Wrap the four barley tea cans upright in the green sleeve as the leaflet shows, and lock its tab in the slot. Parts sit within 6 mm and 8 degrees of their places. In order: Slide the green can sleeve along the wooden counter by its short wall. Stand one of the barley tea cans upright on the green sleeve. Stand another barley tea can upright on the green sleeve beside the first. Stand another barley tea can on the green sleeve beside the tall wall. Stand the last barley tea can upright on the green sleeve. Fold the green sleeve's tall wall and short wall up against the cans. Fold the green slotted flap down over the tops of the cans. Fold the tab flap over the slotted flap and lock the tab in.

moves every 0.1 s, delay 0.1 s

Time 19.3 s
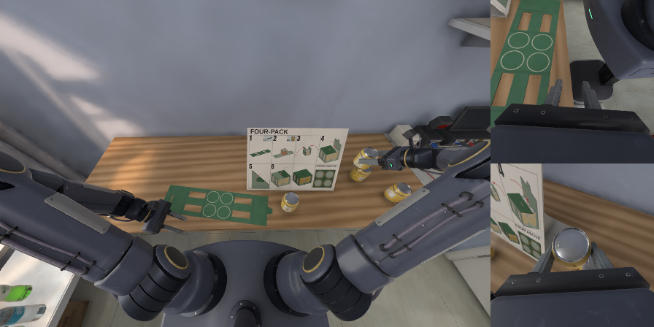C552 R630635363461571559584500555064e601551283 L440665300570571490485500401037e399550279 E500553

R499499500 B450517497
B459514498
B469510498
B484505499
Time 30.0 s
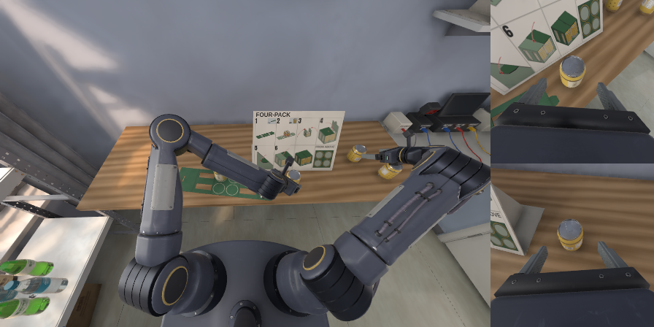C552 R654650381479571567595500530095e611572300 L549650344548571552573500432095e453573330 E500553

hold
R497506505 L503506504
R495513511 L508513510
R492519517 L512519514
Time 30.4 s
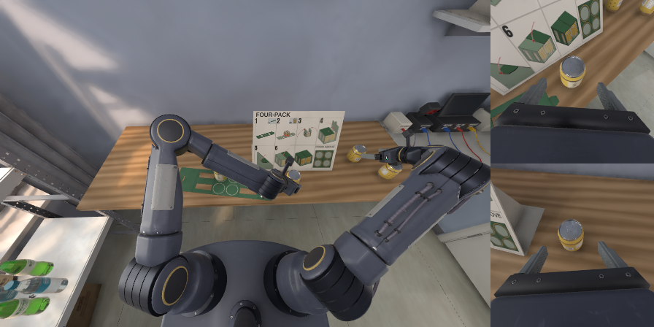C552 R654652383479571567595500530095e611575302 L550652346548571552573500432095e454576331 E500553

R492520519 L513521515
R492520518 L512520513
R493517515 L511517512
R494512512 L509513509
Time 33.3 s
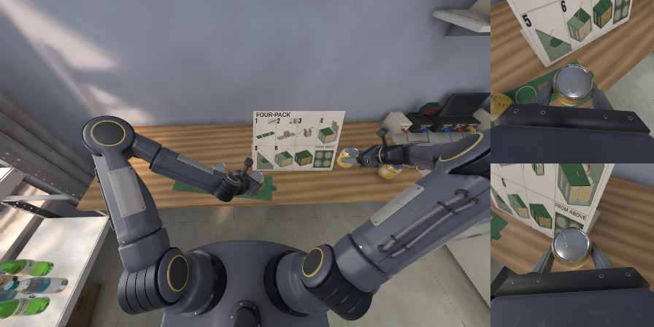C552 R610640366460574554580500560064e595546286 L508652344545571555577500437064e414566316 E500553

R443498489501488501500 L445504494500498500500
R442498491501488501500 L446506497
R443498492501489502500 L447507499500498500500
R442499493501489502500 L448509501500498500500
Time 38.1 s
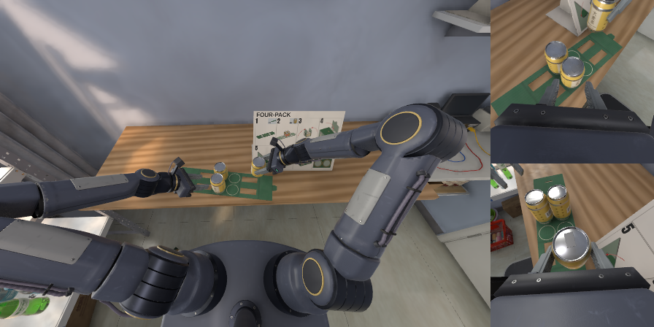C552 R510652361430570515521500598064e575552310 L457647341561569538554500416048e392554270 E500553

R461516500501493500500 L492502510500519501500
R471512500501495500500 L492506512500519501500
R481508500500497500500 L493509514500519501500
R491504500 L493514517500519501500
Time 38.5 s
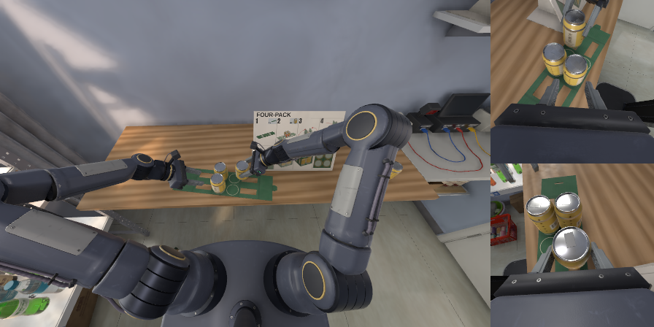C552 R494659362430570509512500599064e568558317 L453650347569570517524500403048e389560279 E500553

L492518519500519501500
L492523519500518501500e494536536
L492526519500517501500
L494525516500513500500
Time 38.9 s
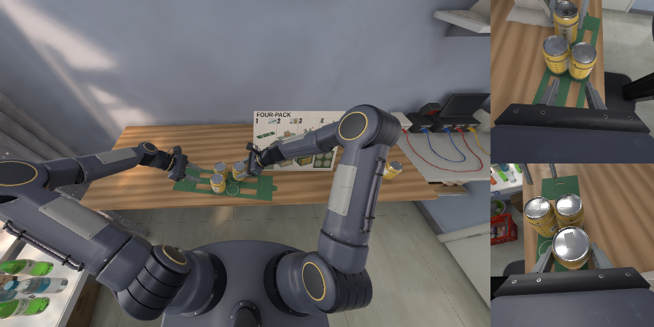C552 R493660362430570508512500599064e567558318 L450659355571571498497500400048e387575294 E500553

L496520511500509500500
L498510505501505501500
hold
L501499499500500500500
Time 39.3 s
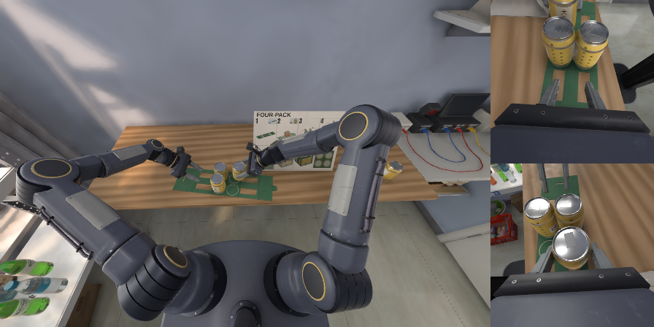C552 R494660362430570508512500599064e567558318 L448665359570571491488500401048e387581300 E500553

hold
hold
hold
hold
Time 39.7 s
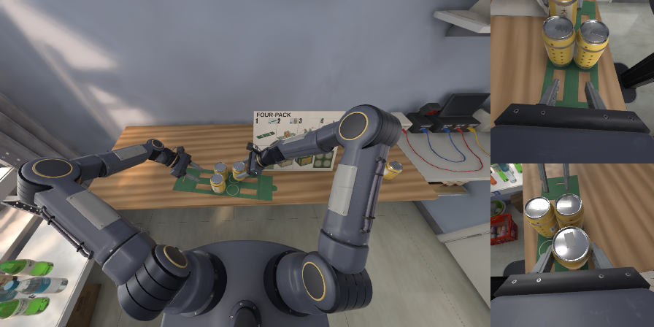C552 R494660362430570508512500599064e567558318 L448665359570570491488500401048e387581300 E500553

hold
L502498499
hold
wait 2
R495501499
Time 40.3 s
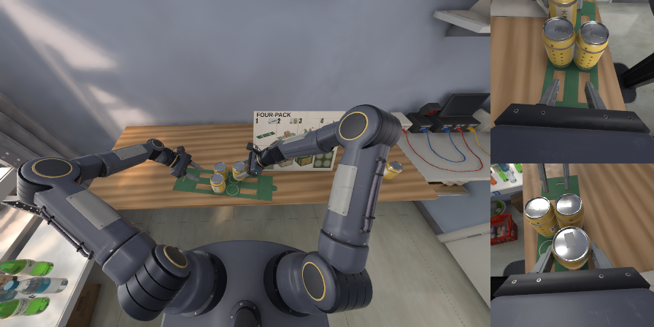C552 R494660362430570508512500599064e567558318 L449665359570570491488500401048e387581300 E500553

R489505500
R486507500
R488506500
R492505500
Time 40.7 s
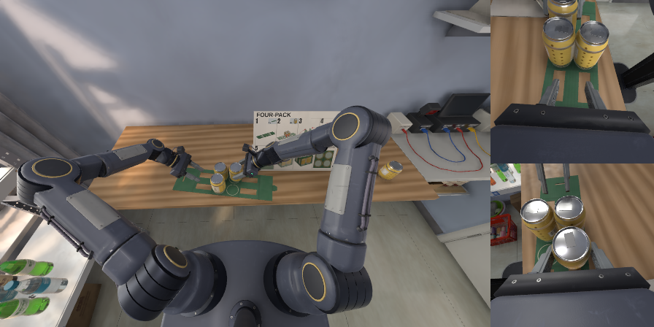C552 R488663362430571508512500599064e564561321 L449665359570570491488500401048e387581300 E500553

R496505499500500500510
R500503499500500500507
hold
hold
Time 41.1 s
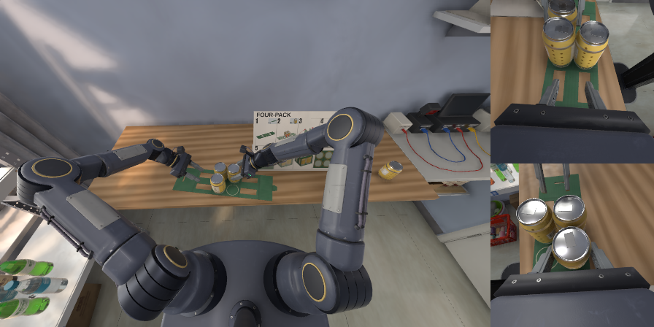C552 R487664362430571508512500599064e564562322 L449665359570570491488500401048e387581300 E500553

R501499499
hold
hold
hold
R509491498
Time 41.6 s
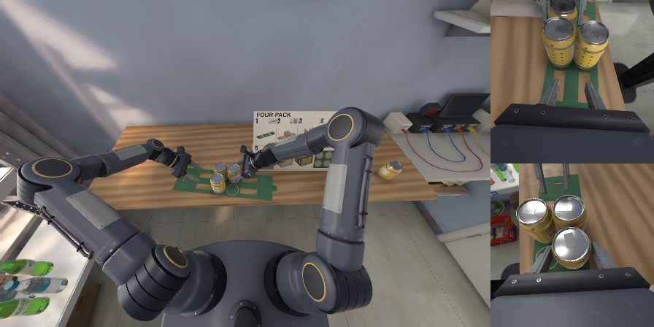C552 R487664362430571508512500599071e564562322 L449665359570570491488500401048e387581300 E500553

R518483497
R526475496
R532472495500501500524
R542475495500507500500
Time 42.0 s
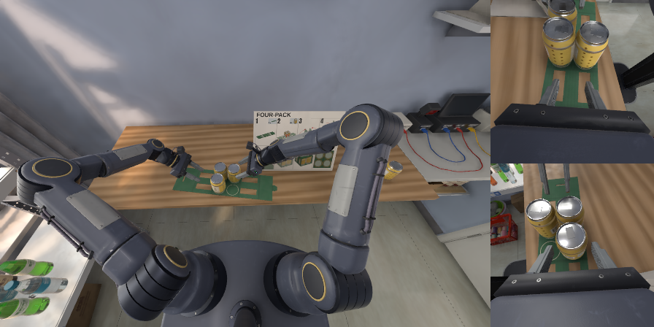C552 R497655361430571509513500599071e569554314 L449665359570570491488500401048e387581300 E500553

R548483495499513500500
R554488496499516499500
R555491496499517499500
R556492496499517499500
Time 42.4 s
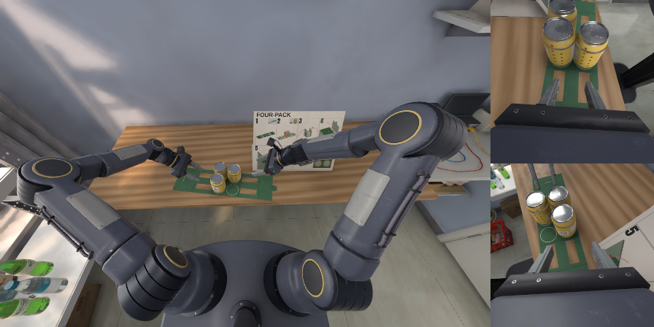C552 R519649360434571524534501594087e580546301 L449665359570570491488500401048e387581300 E500553

R556494497499517500500
R558496498499518500500
R558497497499518499500
R559497497499518499500
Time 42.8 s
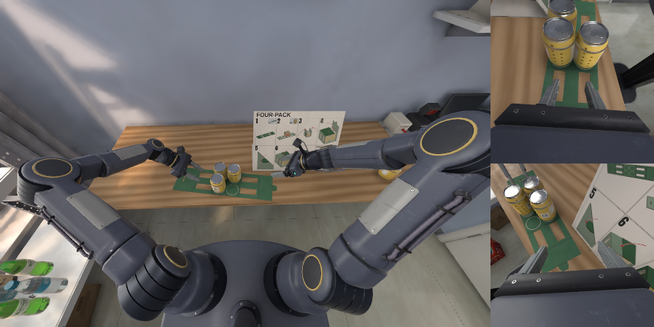C552 R547647359444572541560502580095e586542289 L449665359570570491488500401048e387581301 E500553

R557498498499518499500
R558499498498518499500
R558499498499519499500
R557500498499518499500
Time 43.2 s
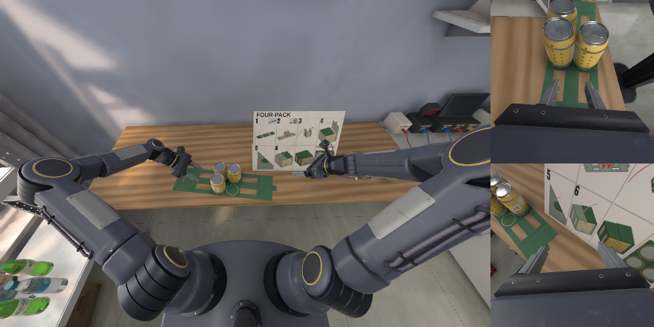C552 R569646358456574552578502563095e589541281 L449665359570570491488500401048e387581301 E500553

R558500498499518499500
R558500498499518500500
R560500498499519499500
R559500499499519499500
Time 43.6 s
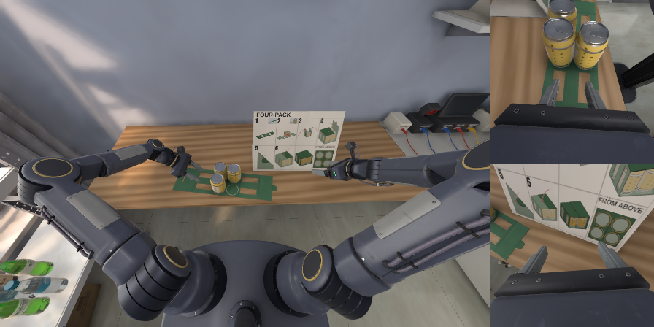C552 R594647358472575560592503540095e591541279 L448665359570570491488500401048e387581301 E500553

R558499499499518499500
R560500498499518499500
R560499498499519499500
R560499498499519499500
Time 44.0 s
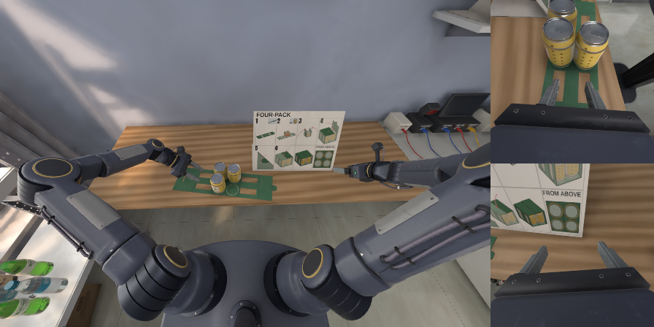C552 R619647357490576564599502513095e594543280 L448665359570571491488500401048e387581301 E500553

R558499498499518499500
R558500498500518499500
R559500498500519499500
R560501498499519499500
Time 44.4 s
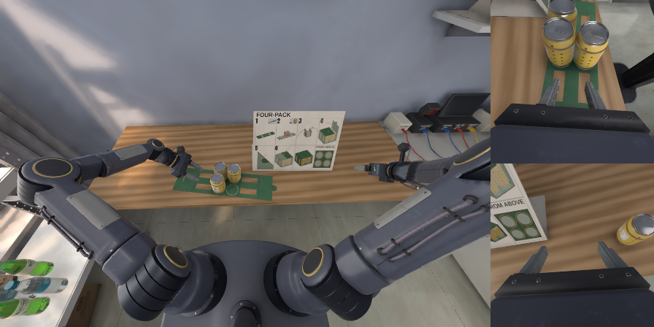C552 R648647357510577563598502483095e597547284 L448665359570571491488500401048e387581301 E500553

R558501498499518499500
R556502499499518499500
R552503499499517499500
R539503499500513499500
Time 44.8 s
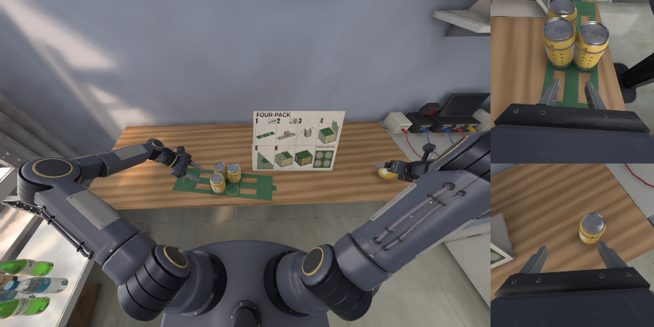C552 R671649357526578557591500459095e601554292 L448665359570571491488500401048e387581301 E500553

R528502499500509499500
R513500499
R504499499
R500498499500501499500
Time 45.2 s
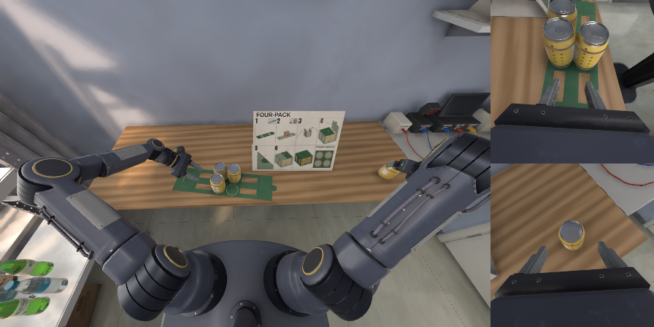C552 R676649357529578556589500454095e602558295 L448665359570571491488500401048e387581301 E500553

R499499499
R499499499500500500500
hold
hold
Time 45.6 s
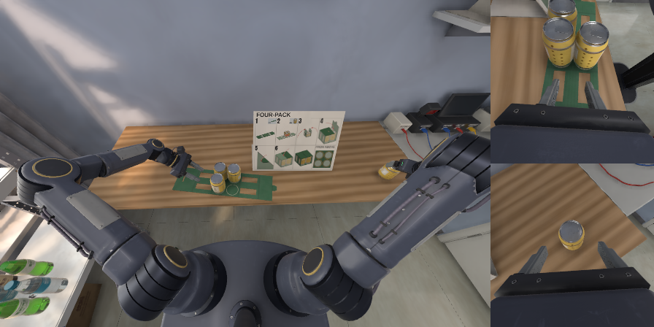C552 R676649357530578555588500453095e602557295 L448665359570571491488500401048e387581301 E500553

R502507504
R505515509
R507522513
R508523515
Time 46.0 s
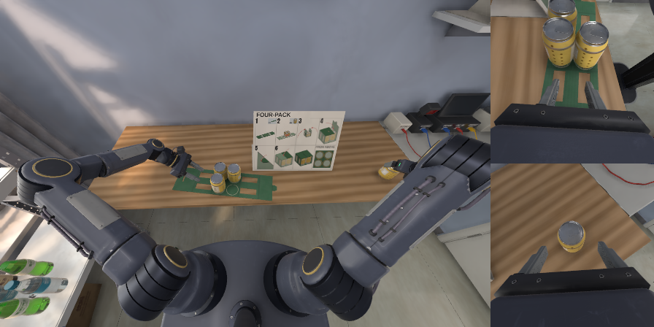C552 R679656361529578555588500453095e604563299 L448665359570571491488500401048e387581301 E500553

R507522515
R506519512
R505515509
R503510507
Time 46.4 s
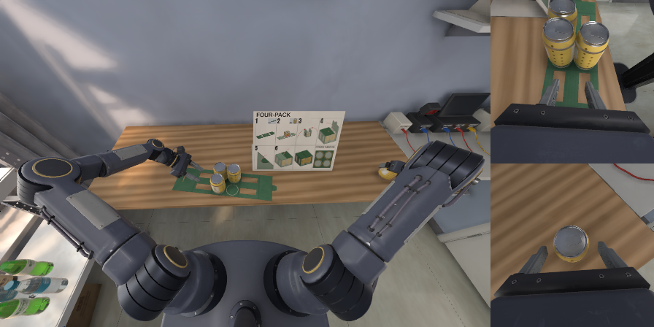C552 R681663366529578555588500453095e608572303 L448665359570571491488500401048e387581300 E500553

R501505504
hold
R500499499
R500499499500500500460
hold
